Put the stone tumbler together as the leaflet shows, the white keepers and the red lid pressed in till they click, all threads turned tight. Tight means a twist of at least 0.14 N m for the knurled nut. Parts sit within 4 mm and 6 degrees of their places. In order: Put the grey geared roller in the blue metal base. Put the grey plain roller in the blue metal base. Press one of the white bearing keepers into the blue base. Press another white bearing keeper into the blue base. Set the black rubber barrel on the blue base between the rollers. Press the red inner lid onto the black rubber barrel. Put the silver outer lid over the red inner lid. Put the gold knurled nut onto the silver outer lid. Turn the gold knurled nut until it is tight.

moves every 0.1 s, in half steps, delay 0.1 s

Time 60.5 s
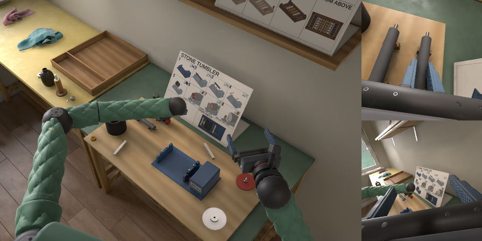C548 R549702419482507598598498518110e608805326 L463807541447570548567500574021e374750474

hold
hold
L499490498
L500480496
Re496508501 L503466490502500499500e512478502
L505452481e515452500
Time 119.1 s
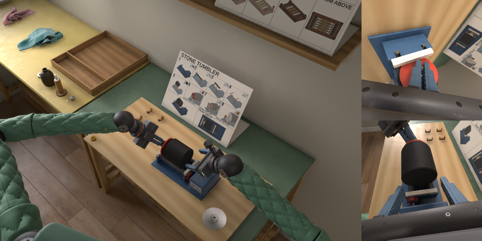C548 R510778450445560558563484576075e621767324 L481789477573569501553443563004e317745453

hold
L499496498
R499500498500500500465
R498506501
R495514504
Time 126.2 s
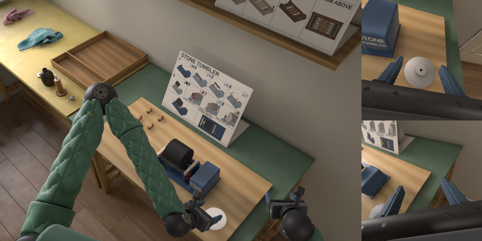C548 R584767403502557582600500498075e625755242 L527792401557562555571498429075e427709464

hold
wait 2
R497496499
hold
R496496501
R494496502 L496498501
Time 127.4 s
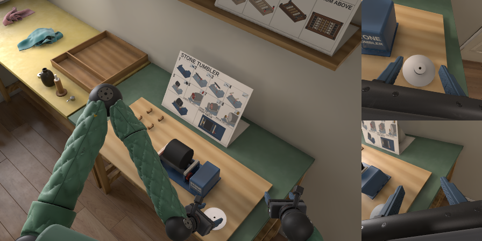C548 R583767403502557582600500498075e626755242 L527794400557561555569500428075e429710463

L513530510e514528503
L516540513497498499500e515534505
L513540510e515534505
L507532506
L501524502
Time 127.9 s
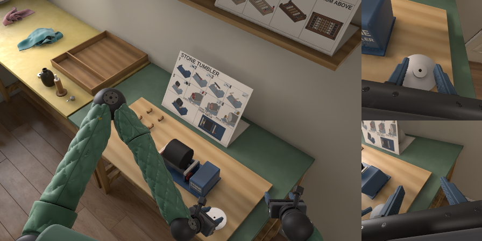C548 R583767404502557582600500498075e626755242 L531803403556562555570500429052e432716464

L498512501
L497504499
hold
hold
L497496499500500500460
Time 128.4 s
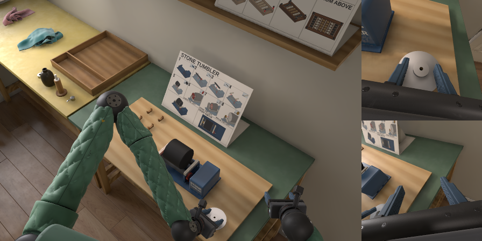C548 R583767403502557582600500498075e626755242 L531807403557562555570499429052e433719465

L497496499500500500460
L498498501500500500460
L498498501500500500460
L497498499500500500469
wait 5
L497490499
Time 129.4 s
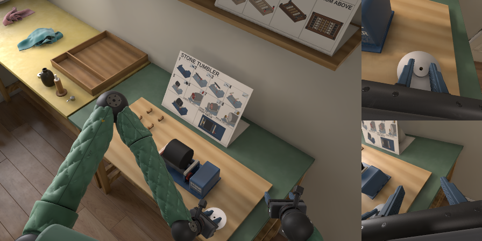C548 R583767403502557582600500498075e626755242 L531807403556562555570500429031e433719465

L496480501497498499500
L495460504491496499500e477482501
L491442506484492498500e457474506
L486424512473486496500e432478512
R496496501 L478412522464480497500e409482519
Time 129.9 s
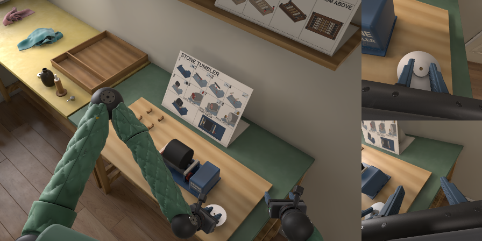C548 R583767403502557582600500498075e626755242 L530799404555565553572494431031e428715465

R486498508500496500500 L470410533462480496500e395486516
R474500515499492498500 L463414543459478495500e380494518
R455502527501488497500 L458422551459478495500e377506515
R438502538501482497535 L454428557462480496500e380508507
R421504549500476496500e516516582 L450434563462480496500e380516503
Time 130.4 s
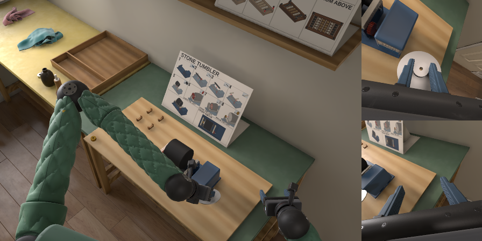C548 R577768407498557582600499504075e627757248 L522776414549579536583469454031e396711469

R409504554501474493500e515516595 L449440566462480496500e386524501
R402504557502472495500e510518606 L445448572462480496500e388528495
R402504557500472496500e505520610 L442452575462480498500
R404504556500474496500e502520611 L442458575464480497500
R404502556500474496500e499518610 L440462576464480495500
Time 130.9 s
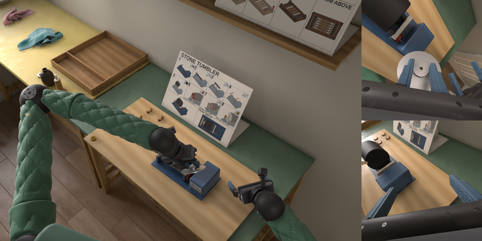C548 R553770422480557580596494528110e630761273 L507761433547587514588455485031e363716468

R402504557502472495500e491518616 L439470578462480496500
R402504557502470495500e488514610 L440474580462480496500
R406508555500470496500e482516611 L440486580460478497500
R409510554502470495500e478514606 L441492580458478497500
R415516551502468495500 L443500579457478496500
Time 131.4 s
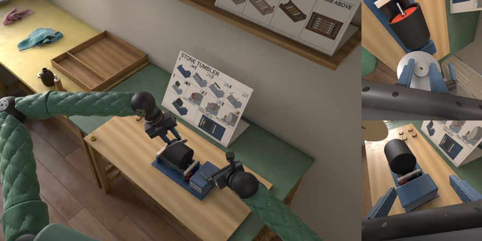C548 R527772438462558572584490553110e627764303 L491754455550586491585452521031e339726463

R422520548501468493500 L445514578455476494500
R434522544502472495500 L452528569451474496500
R448524536501476497500 L461538559451472496500
R461526531501484497500 L472554544451472496500
R468526528501492497500e479516545 L483566528453476495500
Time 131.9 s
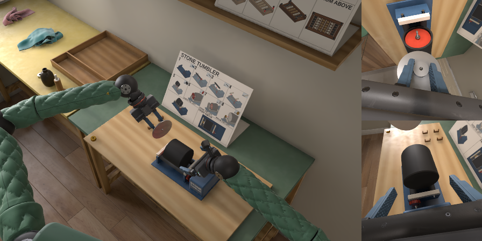C548 R506779452446560559565485575110e618769329 L476762477560572466572469562031e323741457

R472526526e481512540 L498574512462480496500
R475524523 L508572499471484497500
R478522520 L513564490482490499500
R481518518 L516558485491494499500
R486512514 L513546484e514512509
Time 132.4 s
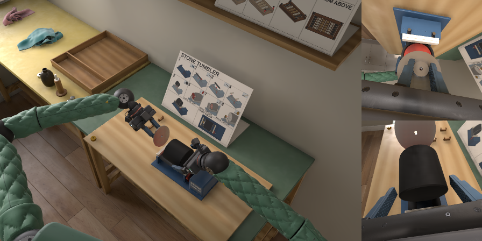C548 R499786459445560558563484576110e615771336 L476780479568559456561487578031e321749456

R490508508 L510534487e514508507
R494502502 L506520493
R498500501501500502478 L504512494
R499500498
R501498497500500500500
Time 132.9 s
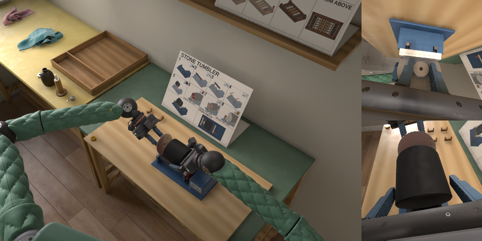C548 R496789462445560558563484576110e613773339 L478789477569558456560488579031e322751456

hold
hold
hold
R499496498500500500493
hold
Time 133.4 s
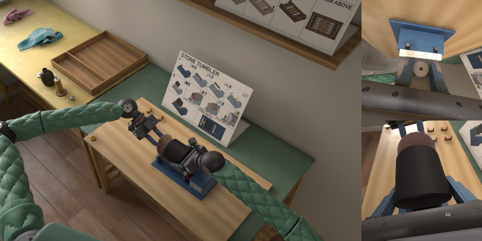C548 R496789462445560558563485576094e613773339 L478789477569558456560488579031e322752457

hold
hold
R501496497
R502496495 L503496497
hold
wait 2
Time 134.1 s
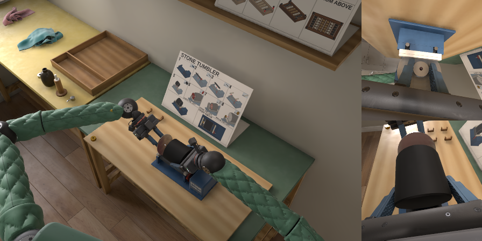C548 R496789462445560558563485576095e613773339 L479789477569558456560488579031e322751457

L500496496501500502500
hold
L501494493505502507500
L501494493511502511500
L502494495514500514500
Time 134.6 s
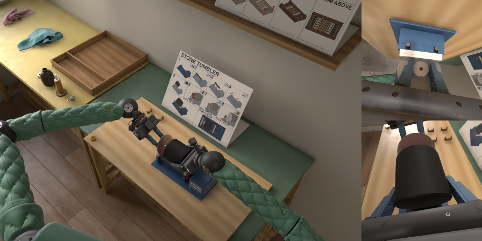C548 R496789461445560558563485576095e613773339 L479789477567561457561489578031e323751457

L503494497515500516500
L505494496513500516500
L504494494513500516500
L503494492512500513500
L506494493507500508500
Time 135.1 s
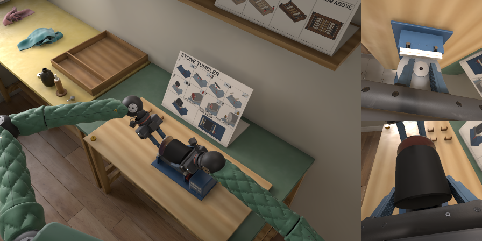C548 R496789461445560558563485576095e613773339 L480789476557575465563488577031e327745459

L508496493504500505500
L507496491
L507496491
L509496490
L509496490
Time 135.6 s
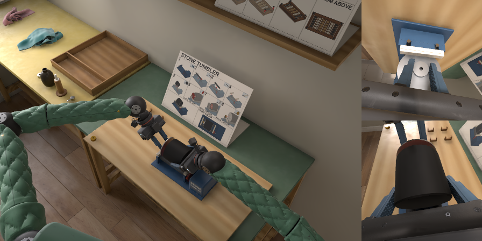C548 R496789461445560558563485576095e613773339 L481788474554578468563488577031e329743460

L509496490
L507496491
L506496493
L504496494
hold
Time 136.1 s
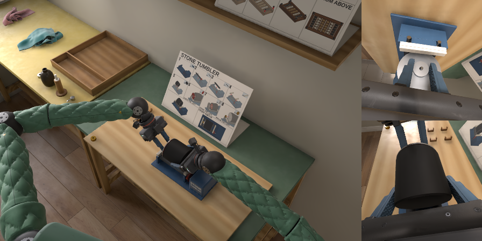C548 R496789461445560558563485576095e613773339 L483788473554578468563488577031e331743461

hold
hold
L501496497500500500515
hold
hold
hold
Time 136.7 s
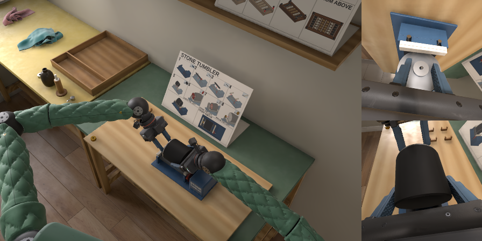C548 R496789461445560558563485576095e613773339 L484788472554578468563488577046e331743461

hold
hold
L496494501
L490492506
L478486511503504501500
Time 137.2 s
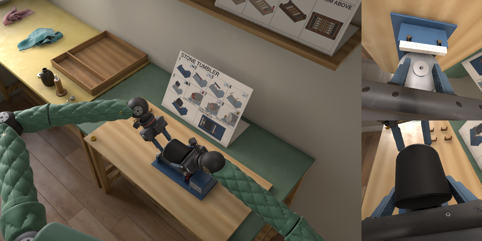C548 R496789461445560558563485576095e613773339 L483788473554578468563488577046e331743461

L470482516505510502500
L460482523510520503500
L448482525514530503529
L435488526519540505500e491492495
L426494525524548506500
